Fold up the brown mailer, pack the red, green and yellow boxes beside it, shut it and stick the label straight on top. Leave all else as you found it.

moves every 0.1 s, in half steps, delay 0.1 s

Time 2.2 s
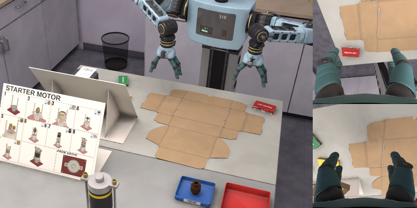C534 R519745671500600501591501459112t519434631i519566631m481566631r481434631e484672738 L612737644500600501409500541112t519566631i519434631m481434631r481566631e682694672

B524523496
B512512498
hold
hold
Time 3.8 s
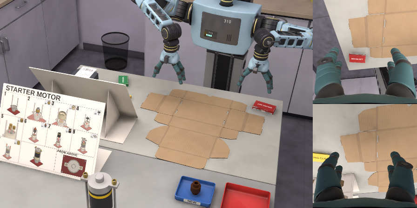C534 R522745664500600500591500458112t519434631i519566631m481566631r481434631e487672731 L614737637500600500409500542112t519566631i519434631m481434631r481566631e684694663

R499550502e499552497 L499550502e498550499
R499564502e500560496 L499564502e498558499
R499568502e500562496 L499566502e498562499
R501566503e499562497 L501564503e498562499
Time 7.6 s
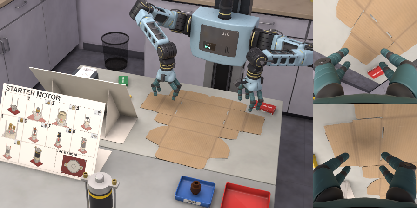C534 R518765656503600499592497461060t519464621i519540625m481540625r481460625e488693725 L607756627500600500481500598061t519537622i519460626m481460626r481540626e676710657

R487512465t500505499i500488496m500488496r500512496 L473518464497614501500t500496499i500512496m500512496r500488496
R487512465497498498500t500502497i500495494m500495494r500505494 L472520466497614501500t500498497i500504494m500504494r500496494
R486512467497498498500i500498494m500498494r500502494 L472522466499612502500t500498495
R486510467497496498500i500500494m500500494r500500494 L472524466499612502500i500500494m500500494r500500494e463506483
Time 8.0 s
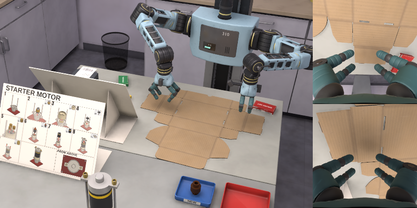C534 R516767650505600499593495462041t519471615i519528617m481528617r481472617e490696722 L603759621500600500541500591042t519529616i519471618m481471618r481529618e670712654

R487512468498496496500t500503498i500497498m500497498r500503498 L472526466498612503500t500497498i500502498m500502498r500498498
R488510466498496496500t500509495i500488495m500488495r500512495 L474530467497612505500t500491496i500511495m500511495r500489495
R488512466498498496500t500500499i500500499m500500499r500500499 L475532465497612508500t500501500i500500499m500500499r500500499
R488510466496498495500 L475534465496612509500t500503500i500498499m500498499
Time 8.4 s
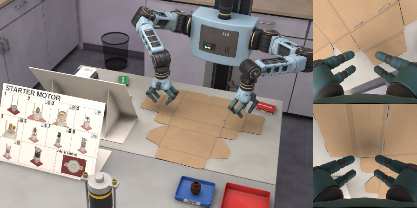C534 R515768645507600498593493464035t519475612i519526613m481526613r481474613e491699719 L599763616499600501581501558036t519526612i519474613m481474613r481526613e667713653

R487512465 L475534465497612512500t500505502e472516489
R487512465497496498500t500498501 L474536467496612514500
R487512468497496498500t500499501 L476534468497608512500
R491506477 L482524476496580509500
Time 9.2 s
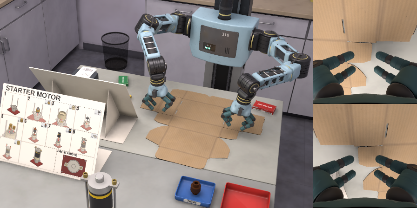C534 R512771636510599497594490467041t519472613i519528613m481528613r481472613e495705713 L592771607490599504594510467040t519528613i519472612m481472612r481528613e660718650

R501500503
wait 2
L500498504
R501498506
hold
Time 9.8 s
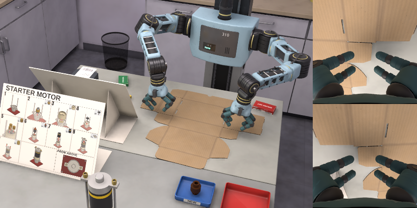C534 R512771636510599496594490467041t519472613i519528613m481528613r481472613e495705713 L592771607490599503594510467040t519528613i519472612m481472612r481528613e660718650

L500498504
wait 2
L501498503
hold
R499518502 L501516503
R499550502 L502548501
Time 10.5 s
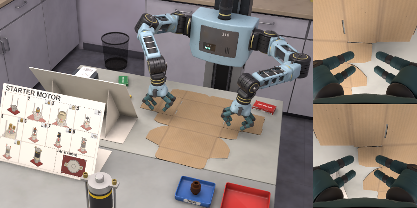C534 R512771636510599496594490467041t519472613i519528613m481528613r481472613e495705714 L592771607490599503594510467040t519528613i519472612m481472612r481528613e660718650

R500570500501500498500 L500570500
R503572499 L497570501
R508554498 L492552505
R514530497 L486528507
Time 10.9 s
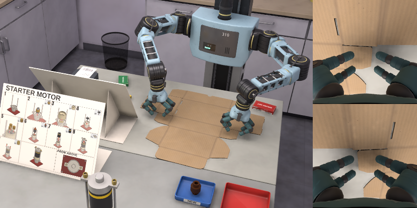C534 R512781636510599497594489467041t519472613i519528613m481528613r481472613e495710712 L592781607491599504594510467040t519528613i519472612m481472612r481528613e660722650

R521512497 L481512511
R525508495 L476508511
R522500492500500500500 L478500508502500501500
R515488495 L485488505e487490499
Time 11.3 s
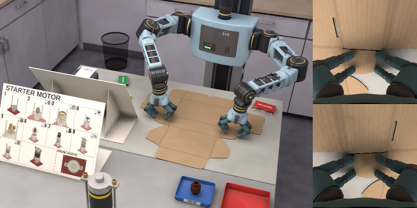C534 R514783635510599497594490467040t519472612i519528613m481528613r481472612e496711711 L590783608491600503594510467040t519528612i519472612m481472612r481528612e658723649

R511484502498502499500 L483482501501504503500
R504484512499508497500 L479484496501510503500
R501488529498518499500 L468486491501520503500
R498492548500528500500t500501500i500499500m500499500r500501500 L455490485499528502500t500497498r500497498
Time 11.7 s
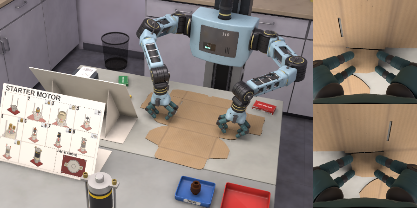C534 R515781635510599496593490464043t519470614i519528613m481528613r481470614e495708712 L588781607491599504593510465043t519531614i519472612m481472612r481531614e656721649

R497494553500532500500t500503499i500496499m500496499r500505499 L447494483499532502500t500497497r500497497
R499496549501530498500t500504498i500495498m500495498r500506498 L449498484500530500500t500496497r500496497
R501490536499522497500t500506498i500494498m500494498r500508497 L459492490500522500500
R506476520 L472478499t500497497r500497497
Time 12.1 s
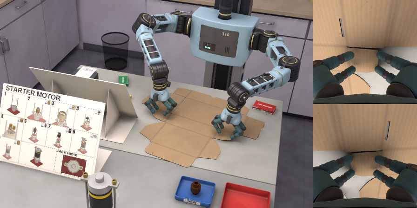C534 R514781643508600495586490450040t519469615i519525612m481525612r481469615e490704718 L582780604492599506586510451042t519530614i519472612m481472612r481530614e646722648

R512462508t500505498i500499500m500499500r500507498 L480462506r500496497
R518452497t500504498i500501500m500501500r500505498 L481452511t500496497
R525450490t500503499i500503501m500503501r500504499 L475450517
R531452484i500503501m500503501r500503499e525482483 L470452521
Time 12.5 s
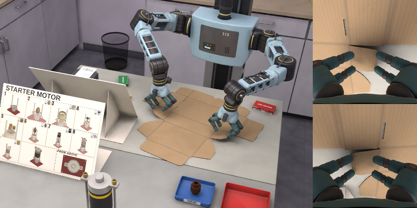C534 R514776644509599494584490447037t519469614i519523611m481523611r481470614e489702719 L579776604492600505585510448040t519528612i519472612m481472612r481528612e645720648

R513470494498500496500t500502499i500503501m500503501e509486497 L486470510502502504500
R478500516495500492500r500502499 L522500488506502509500
R453536532491500485500r500503499 L547536471511500516500t500499499r500499499
R448564536486500477500t500501499i500503501m500503501r500501499 L553564470514500523500t500501500r500501500
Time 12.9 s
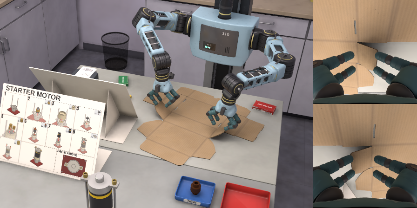C534 R515772644511599493584487447039t519471614i519526612m481526612r481471614e488700721 L578771604490599507584513447038t519526611i519472612m481472612r481526611e645720648

R468566524484500473500 L532566483514500526500t500502502r500502502
R491548511485500476500 L511548498514500523500t500502502
R513522494489500481500 L489522510511500519500e503520502
R531502482491500485500 L472502522509500515500e494504498
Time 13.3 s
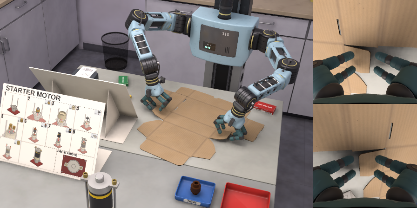C534 R510780647522597487582474449040t519472613i519528613m481528613r481472613e482705727 L583780601479597514582526448040t519528612i519472612m481472612r481528612e649725648

R541484477 L461484527505500510500
R544470476498500499500 L457468530501500503500
R553454470501500506500 L448454536496500495500
R569446459507500512500 L435448546493500488500
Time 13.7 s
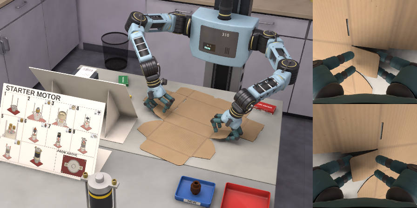C534 R515779644528594483580467450041t519472613i519528613m481528613r481472613e482707725 L578779604472594518580533450040t519528612i519472612m481472612r481528613e649725648

R585452450503500507500 L419454555496500495500
R592470445497500493500 L409468560505500508500
R585496450487502480500 L417494556513500520500
R564522463481502471500t500501499r500501499 L436520544518500528500
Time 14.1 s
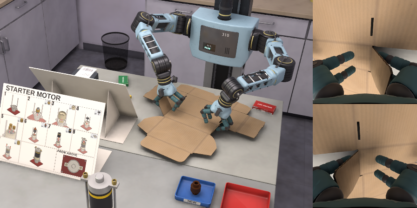C534 R527772636525596485581471449041t519471613i519528613m481528613r481471613e491704717 L567772611475596516581529449041t519529613i519472612m481472612r481529613e643722648

R540538478481502474500 L461538527518500528500
R518546490485500479500 L481546514513500520500r500499499
R508538498 L493540507509500513500
R502526501
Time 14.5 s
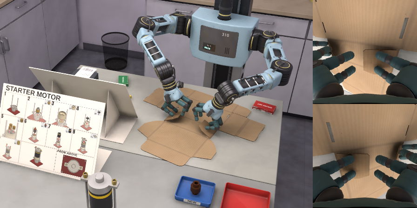C534 R535776631537590477576456452040t519472612i519528613m481528613r481472612e491710715 L558776617463590524576544452040t519528613i519472612m481472612r481528612e642727648

R493494507502500504500t500499501 L508494498497500498500e498490499
R479460515509500515500r500499501 L521462490489500484500t500502501e496464500
R458434528516500527500e507464500 L541434477482500472500r500502501e497442498
R440420542521500535500e512432510 L563420464477500466500t500502501r500501501e498436499
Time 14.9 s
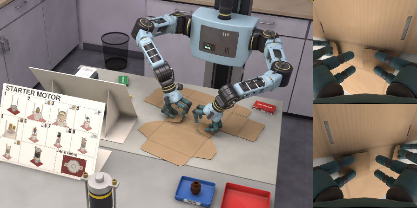C534 R534777632538590477576456452040t519472612i519528613m481528613r481473612e490710715 L558777617463590524576544452039t519527612i519472612m481472612r481527612e642727648

R435420561522500536500 L580420468478500464500e511440502
R443424575522500536500 L591424480478500464500t500501500e528444504
R467438593519500529500 L598440510482500469500t500499500
R495462608515500521500 L601462543486500477500
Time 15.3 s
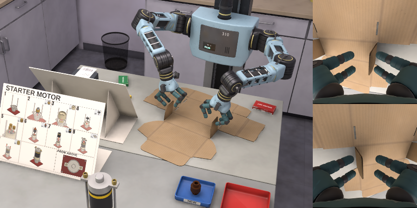C534 R524764641519597488583477448041t519471613i519528613m481528613r481472612e490697721 L571764611481598512582522448041t519529613i519472612m481472612r481528613e646716648

R518484621510500514500 L602484570
R532500628508500510500 L600500585495500492500
R538510629 L598510591499500494500t500501500e613504532
R543514630 L597516593
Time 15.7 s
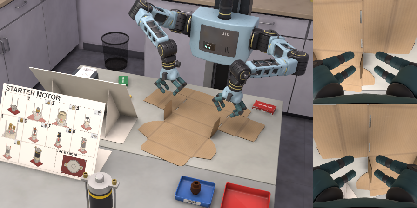C534 R525761656511599492584486447041t519471613i519528613m481528613r481472612e487691729 L585761619488599506584513447040t519528613i519472612m481472612r481528613e659715650

R544522628505500503500 L596522595500500496500
R546528625 L590528596
R547536623e489488540 L588536597502500497500
R550542618e509464534 L585542597
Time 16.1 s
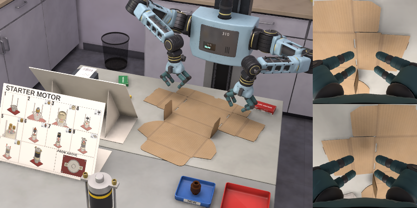C534 R532764676509599493584489447041t519471613i519528613m481528613r481472612e482688738 L600764633490599505584511447041t519529613i519472612m481472612r481528613e677716657

R542540598e529444526 L569540582
R527528565e531450515 L545526555
L522514528
R501504513
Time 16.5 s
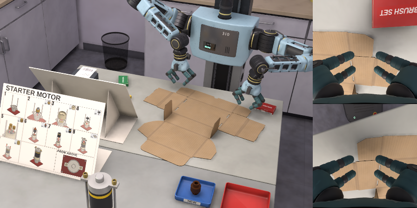C534 R539770691509599494584489447041t519471613i519528613m481528613r481472612e485682743 L611770646490599505584511447041t519529613i519472612m481472612r481528613e689720666

hold
hold
hold
hold
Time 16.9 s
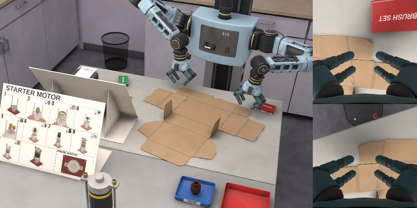C534 R539771693509599495584489447041t519471613i519528613m481528613r481472612e486681744 L612771647491599506584511447041t519529613i519472612m481472612r481528613e690720666

R503534499e523486475 L503532499
R503566495e547474452 L502564497498500499500
R504578493e561470442 L501578498
R506566494e560474448 L497566501
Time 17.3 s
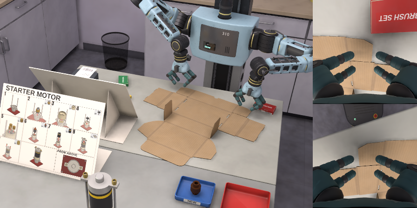C534 R539777692509599495584490447041t519471613i519528613m481528613r481472612e491678738 L612777647491599506584510447041t519529613i519472612m481472612r481528613e690721666

R510540495e551480461 L490540508
R516520494497500501500e541486469 L484520514
R520508491e532490476 L479508518
R520504487r500499501e526496478 L478506516
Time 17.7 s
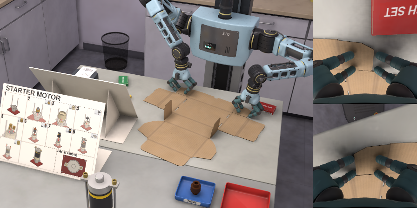C534 R541783691509600495584490447040t519472612i519528613m481528613r481472612e497675734 L611783647492600505584510447040t519528612i519472612m481472612r481528612e689722665

R515494488e514496493 L484494511
R511480490 L487482509
R510470492 L490470508
R509458494 L490458508
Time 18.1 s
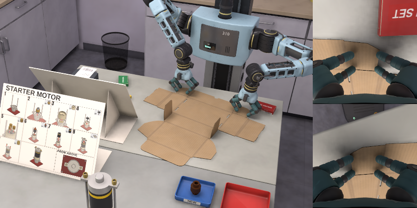C534 R543782690508600495584491447043t519469614i519528613m481528613r481469614e500674733 L609782648492600505584509447042t519530614i519472612m481472612r481530614e687722664

R515450495t500503498r500503498 L487450513t500497498
R520448491t500504497 L482448517t500499500i500501500m500501500r500498500
R528450487r500504497 L473450520t500497499i500504499m500504499r500495499
R526458486t500504497r500504497 L474458519502500501500t500496499i500506498m500506498r500494498
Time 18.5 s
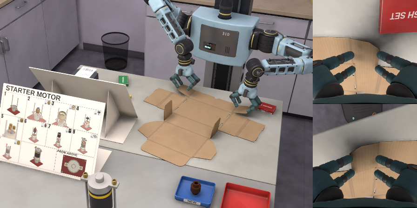C534 R544775689508600495584490447043t519469614i519528613m481528613r481470614e499672736 L608775649492600505584510447043t519531614i519472612m481472612r481531615e687721664

R493484503497500493500t500504497 L503484499506500506500t500495498
R460516525491500487500t500503497r500503497 L538516477509500513500
R445552534487500480500t500502498 L553552470513500520500t500496498i500501499m500501499r500494497
R456570531483500475500t500499501r500499501e423552539 L547568475514500526500t500501499i500494502m500494502r500502499
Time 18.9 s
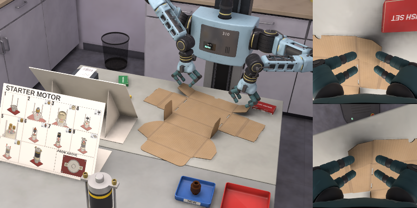C534 R544771689510599494584488447039t519473611i519528613m481528613r481473612e497672739 L607771649490599507584512447034t519527613i519477611m481477611r481527613e687720664

R482560517485500476500t500498502e436554518 L522558492514500526500i500494502m500494502r500503500
R503536502485500479500e455544507 L498536503512500522500
R524510489489500484500e483522494 L476512515511498516500
R536494480491500487500 L463494524507498512500
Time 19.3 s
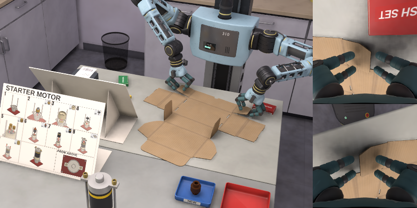C534 R539780692523596486582473449040t519472612i519528613m481528613r481472612e486680744 L612780647477596515581528449040t519528612i519473612m481473612r481528612e694723671

R544478476496500495500 L457478530504500505500
R546462473502500501500 L454462530498500499500
R559452464506500509500 L441452540494500491500
R574448455506500509500 L425448550492500490500
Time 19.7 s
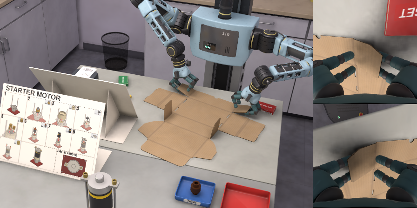C534 R546777687527595483581469450041t519472613i519528613m481528613r481472613e490679739 L605777651473595517581532450040t519528612i519472612m481472612r481528613e691723667

R590462448498500499500e568478439 L413460558500500500500e436478447
R593480448491500485500e558488447 L411482557507500514500
R577510457483500475500e540498457 L427510548514500526500
R553530470481500471500e522508466 L448530536518500531500
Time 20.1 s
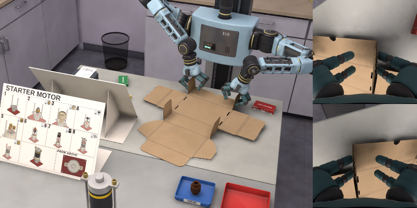C534 R560772679527595483580468450041t519471613i519528613m481528613r481471613e499676731 L592772659473595517581532450041t519529613i519472612m481472612r481529613e682721660

R526544486483500475500e517508473 L472542522517500525500
R510544495489500481500e518504479 L488544511511500519500
R502532501e517502485 L497532505505500510500
R498512503497500498500 L502514501501500503500
